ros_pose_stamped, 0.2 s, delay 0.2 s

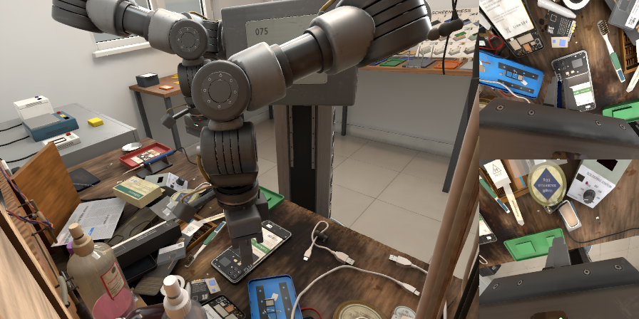R 367 -140 92, 0 0 -100, -42 -91 0, 0. L 589 31 43, 0 0 -100, -83 -55 0, 8. Base. Camera 915 199 425, -80 -38 -47, -37 92 -11
right_pose: {position: {x: 0.3674, y: -0.1398, z: 0.0922}, orientation: {x: 0.976, y: -0.216, z: 0.000, w: 0.001}}
right_gripper: {position: 0.0000}
left_pose: {position: {x: 0.5891, y: 0.0314, z: 0.0434}, orientation: {x: 0.881, y: -0.472, z: -0.001, w: 0.000}}
left_gripper: {position: 0.0083}
base: {forward: 0.0000, left: 0.0000, turn_left: 0.000}

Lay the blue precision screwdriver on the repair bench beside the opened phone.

right_pose: {position: {x: 0.3673, y: -0.1399, z: 0.0920}, orientation: {x: 0.976, y: -0.216, z: 0.001, w: 0.001}}
left_pose: {position: {x: 0.5896, y: 0.0308, z: 0.0433}, orientation: {x: 1.000, y: -0.023, z: -0.002, w: 0.001}}
left_gripper: {position: 0.0002}
